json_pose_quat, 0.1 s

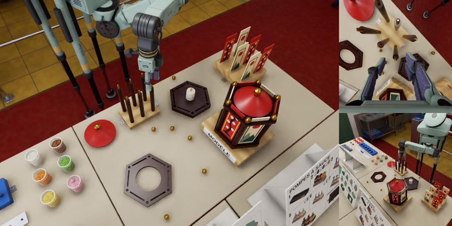R 631 -196 225, 0 0 -100, -35 94 0, 50. Base. Camera 1018 -648 902, -30 46 -84, 82 57 2
{"arm": {"position": [0.631, -0.196, 0.225], "rotation": [0.000, -0.177, 0.984, 0.000], "gripper": 0.050}, "base": [0.000, 0.000, 0.000]}

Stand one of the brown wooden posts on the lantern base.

{"arm": {"position": [0.632, -0.197, 0.195]}}
